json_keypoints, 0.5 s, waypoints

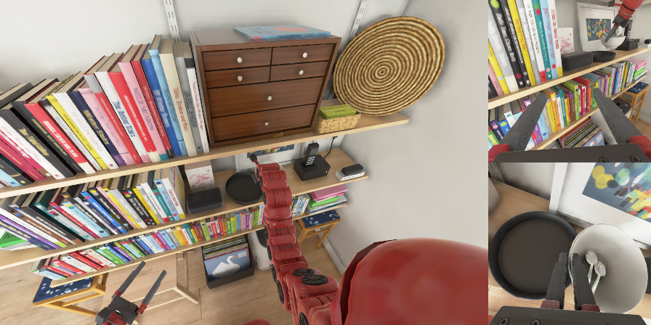R 700 -243 105, 60 -7 -80, 16 -97 20, 9. L 429 238 57, 81 -57 -15, -57 -82 2, 80. Camera 163 -23 760, 69 -20 -69, -27 -96 0
{"right": {"points": [627.7, -234.2, 200.6, 697.7, -228.3, 102.2, 702.3, -256.8, 108.2]}, "left": {"points": [331.6, 305.6, 74.8, 400.1, 196.5, 57.7, 457.3, 278.5, 55.7]}}

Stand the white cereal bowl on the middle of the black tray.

{"right": {"points": [627.7, -130.9, 195.2, 698.8, -128.2, 98.0, 702.4, -147.9, 102.2]}, "left": {"points": [331.1, 305.9, 74.7, 399.7, 196.8, 57.7, 456.9, 278.8, 55.8]}}
